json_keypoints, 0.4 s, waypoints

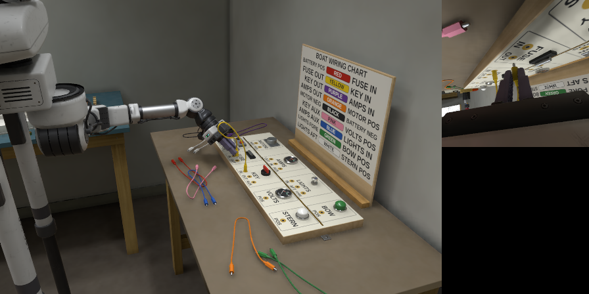R 783 282 68, 54 -55 -64, 71 70 0, 11. Base. Camera 351 -925 700, 27 86 -43, 95 -30 -1
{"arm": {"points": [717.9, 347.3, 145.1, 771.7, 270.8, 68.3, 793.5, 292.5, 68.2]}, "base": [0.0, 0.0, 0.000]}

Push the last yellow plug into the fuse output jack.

{"arm": {"points": [718.2, 347.6, 133.4, 775.8, 274.9, 56.6, 790.0, 289.0, 56.5]}, "base": [0.0, -0.1, 0.000]}
